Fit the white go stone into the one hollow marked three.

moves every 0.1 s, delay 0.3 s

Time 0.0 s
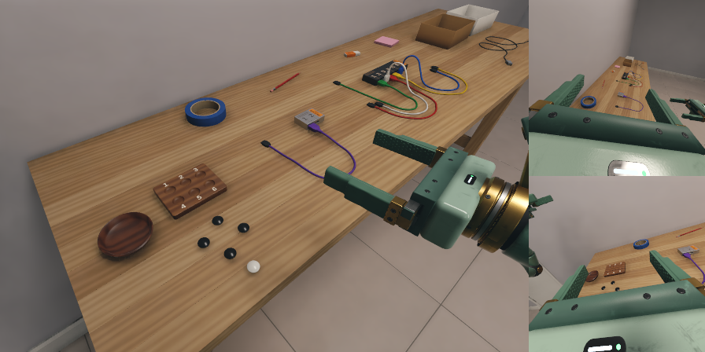C545 R526555316427506568568511572110e596605239 L437508326560506580579509440110e378570267

hold
R494506498499498498500 L500500499
R485515497498495494500
R478523495497492491500
R475527493496490488460 L500499500
R476529493495489487460
R478528494495489486460
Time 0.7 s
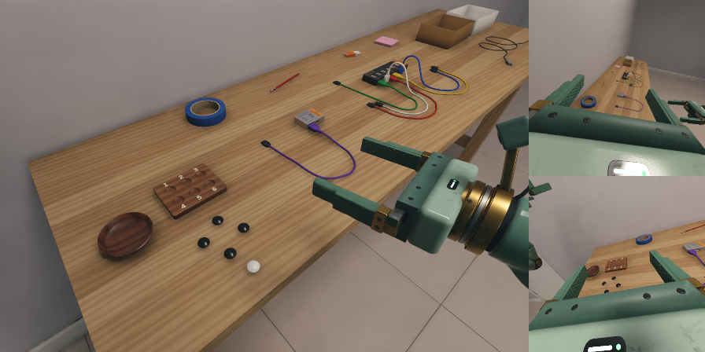C545 R522560315424512564565509576110e597604240 L437508326560506580579509440110e378570267

R480528493495488486466
R481527493495488486500
R482527493495489486500
R483528493495489487500
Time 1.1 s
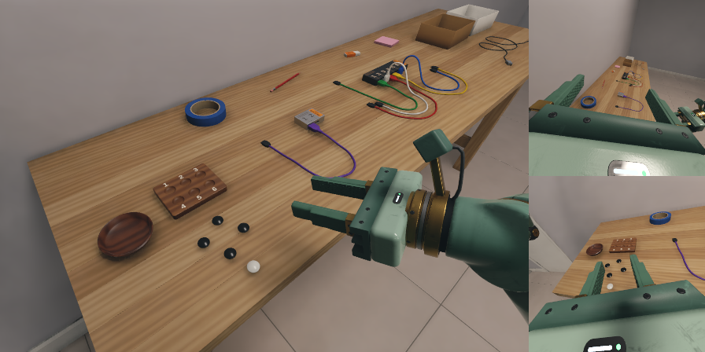C545 R511573312419532549553502585036e599600247 L437508326560506580579509440110e378570267

R483530493495488487500
R482532493495488486500
R482531494496490488500
R483529496497492491500e485501512
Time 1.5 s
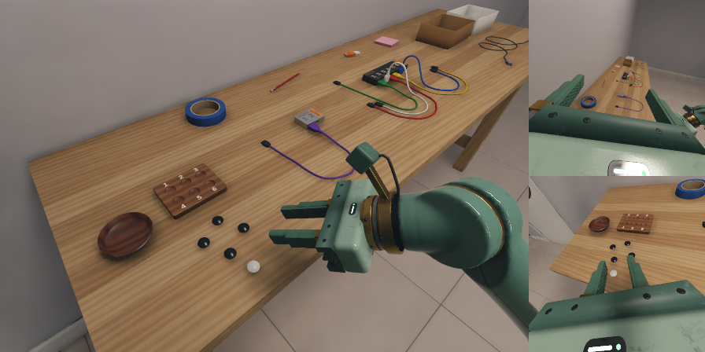C545 R503586310421552532537500593036e598596256 L437508326560506580579509440110e378570267

R486523498498495494500
R489515499
R494508499
R498503499
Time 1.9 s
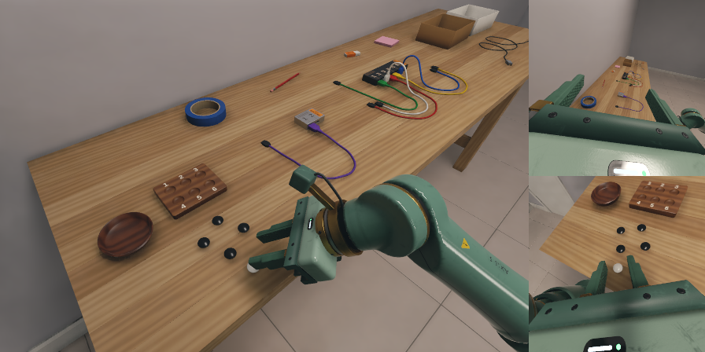C545 R495600308427566517523500597036e593593264 L437508326560506580579509440110e378570267

hold
hold
hold
hold
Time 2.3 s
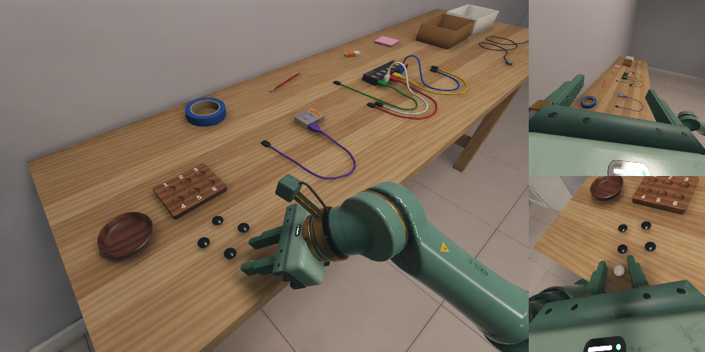C545 R493603307428567517522500597036e590595264 L437508326560506580579509440110e377570267

R500500500
R500505499
R500509499
R500510499
R500509499
R500506499
R500503499
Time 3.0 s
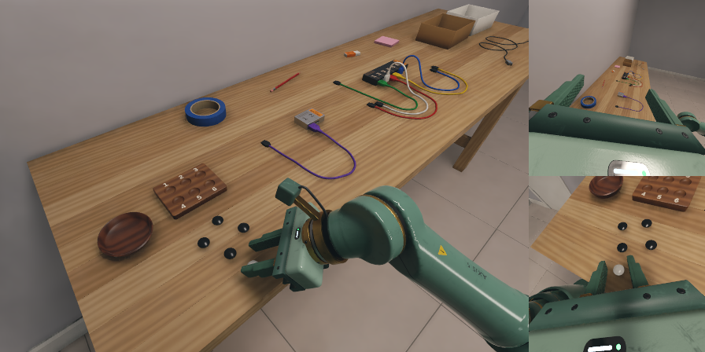C545 R493605307428567517522500597036e590595263 L437508326560506580579509440110e378570267

R500502500
hold
hold
R500499499500501500464
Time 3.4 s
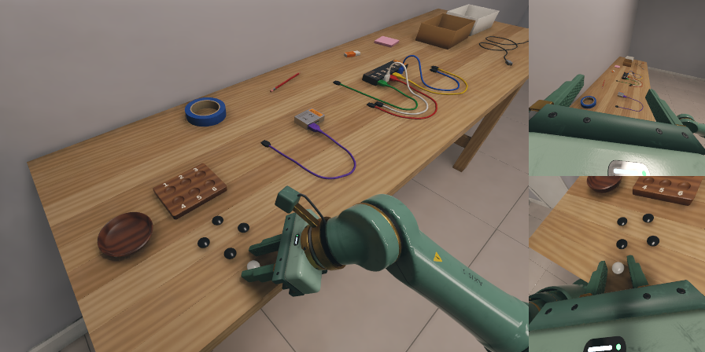C545 R493608307428567517523500597036e590597262 L437508326560506580579509440110e378570267

hold
hold
hold
hold
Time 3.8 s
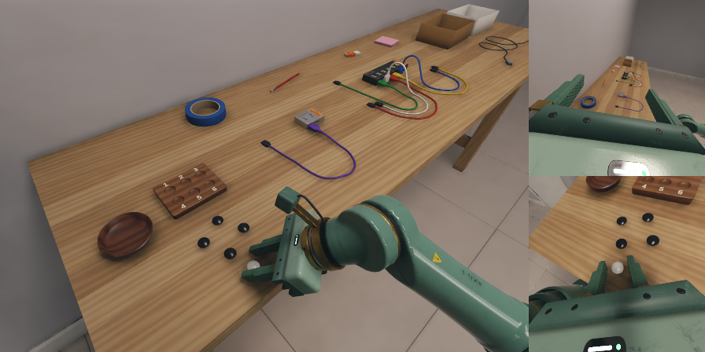C545 R493608307428567517523500597024e590597261 L437508326560506580579509440110e378570267

hold
R499492501
R498484504
R492480514
R486481525500501501500
R481486533501503502500
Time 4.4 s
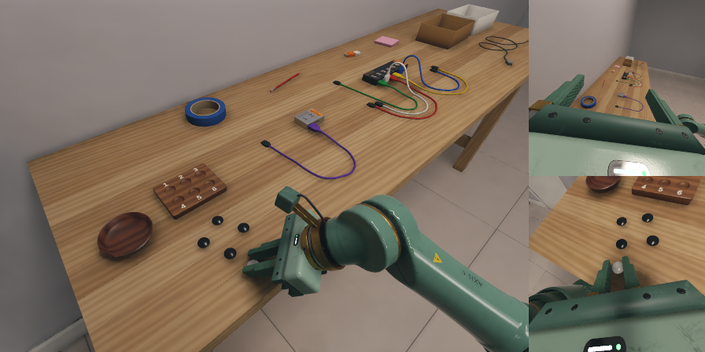C545 R492607307428567517523500597020e590596262 L437508326560506580579509440110e378570267

R478491538501505502500
R477495541501506502500
R477498542502507503500e467496513
R477500542502507503500e465496510
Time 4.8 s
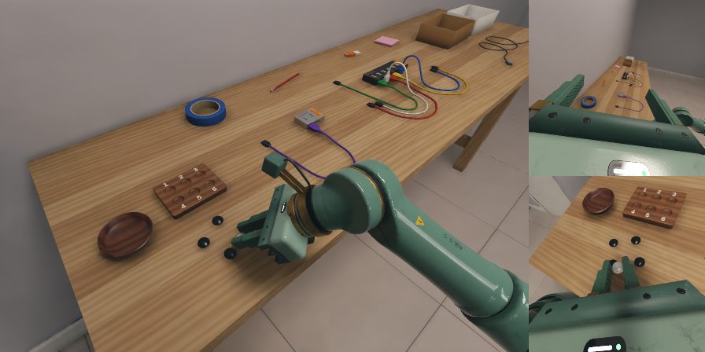C545 R487600317427566519525500597020e583592271 L437508326560506580579509440110e378570267

R477501542502507503500e465493511
R477502542502507503500e465490512
R477503541501506502500e465488511
R480504535501505501500
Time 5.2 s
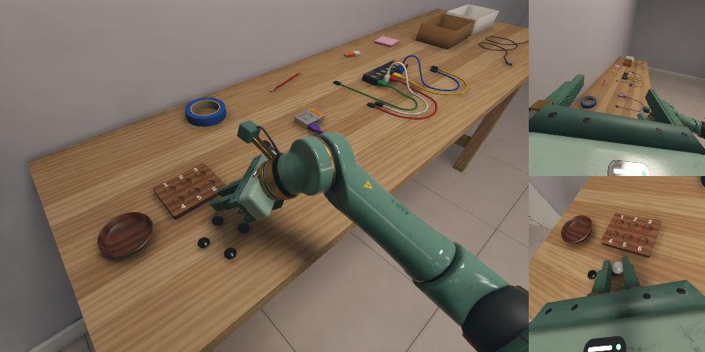C545 R476599336427563525533501594020e569589278 L437508326560506580579509440110e378570267

R484505528501504501500
R489504520
R494503513
R498502506
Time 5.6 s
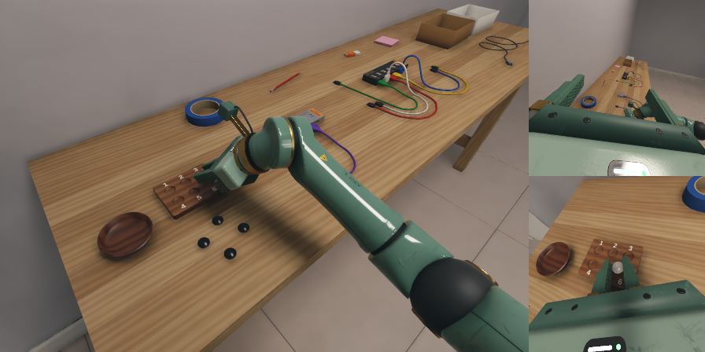C545 R466600354427561532541501591020e554583283 L437508326560506580580509440110e378570267

R500500501501500500500
hold
hold
R500500500
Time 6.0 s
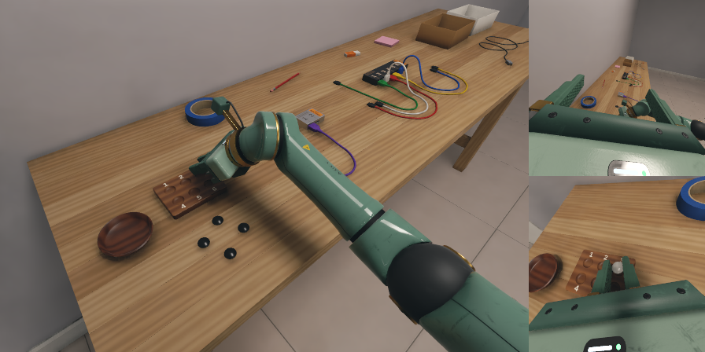C545 R463601360427560534542501591020e547579285 L437508326560506580579509440110e378570267

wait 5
R500499499
hold
hold
R500504499
R500508499
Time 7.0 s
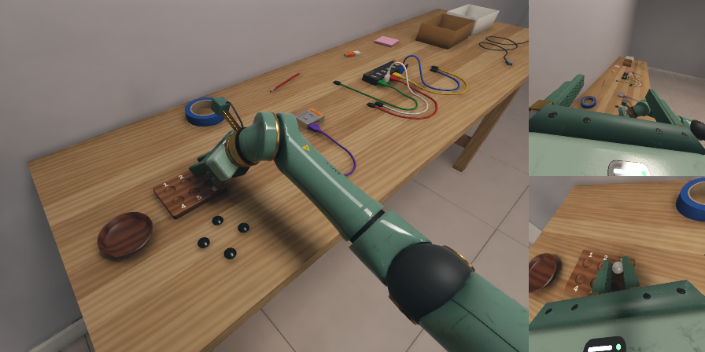C545 R463601360427560534542500591020e547579285 L437508326560506580579509440110e378570267

R499507499
R499503499
R500501499
hold
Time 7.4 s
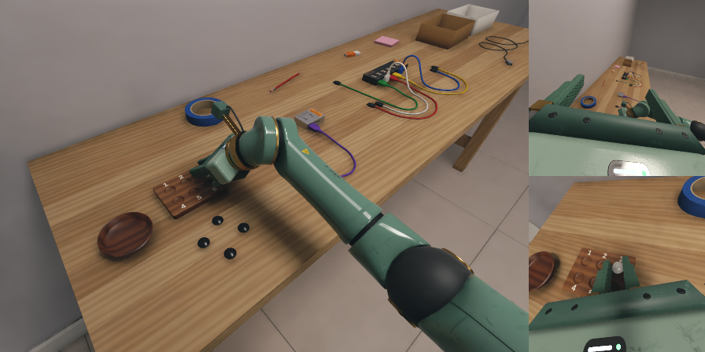C545 R463604360427560534542500591020e547580284 L437508326560506580579509440110e378570267

hold
hold
R500499500500500500516
hold
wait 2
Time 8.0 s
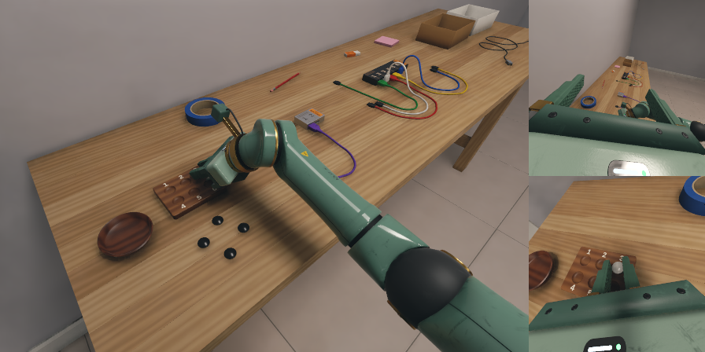C545 R463604360427560534542500591020e547581284 L437508326560506580579509440110e378570267

R501496499
R502489498
R505480497
R510473495
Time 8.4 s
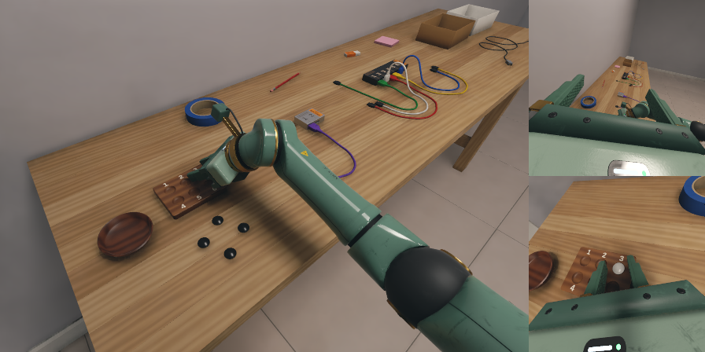C545 R463604360427560534542500591036e547580284 L437508326560506580579509440110e378570267

R516469493
R521469490
R521472490
R518478491
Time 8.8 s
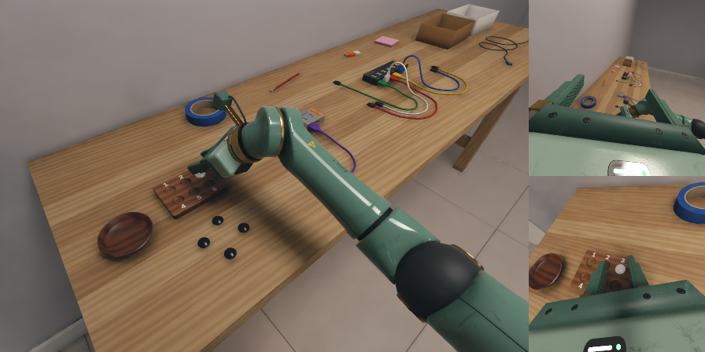C545 R465596359428560534542500591036e551579285 L437508326560506580579509440110e378570267

R512486494
R505494497
hold
hold
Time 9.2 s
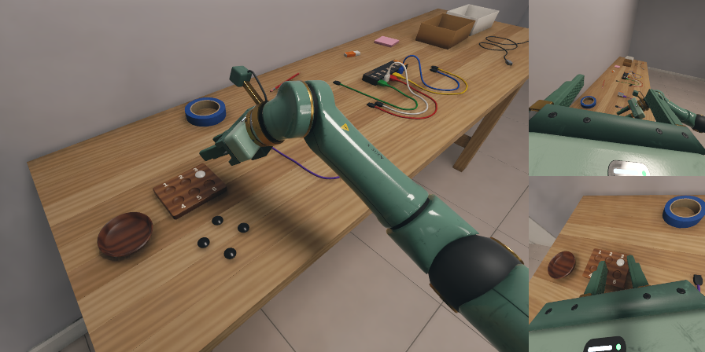C545 R474585355428560534543500591036e561578287 L437508326560506580579509440110e377570267

hold
hold
hold
hold
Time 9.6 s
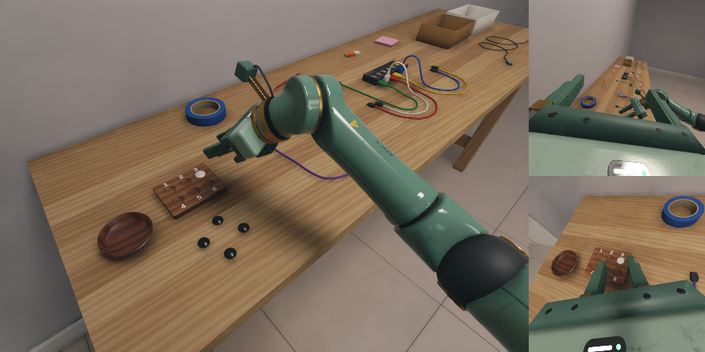C545 R475583354427560534542500591036e563577287 L437508326560506580579509440110e378570267

hold
hold
hold
hold
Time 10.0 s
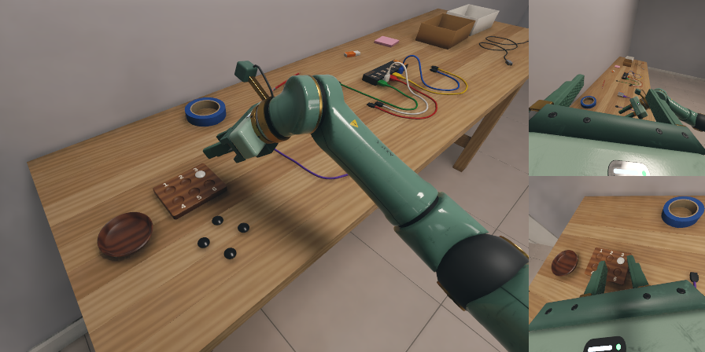C545 R475583354427560534542500591036e562577287 L437508326560506580579509440110e378570267

hold
hold
hold
hold
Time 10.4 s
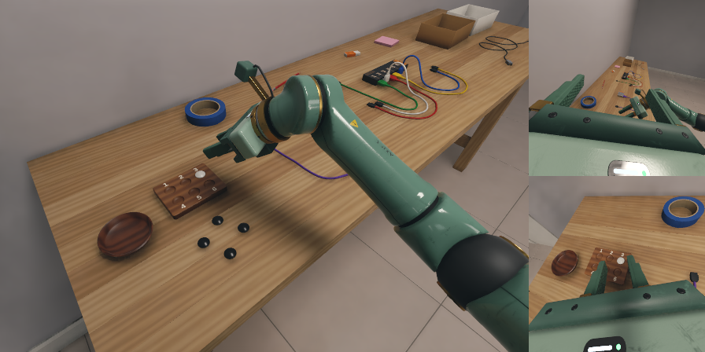C545 R475583354427560534542500591036e562577287 L437508326560506580579509440110e378570267

done
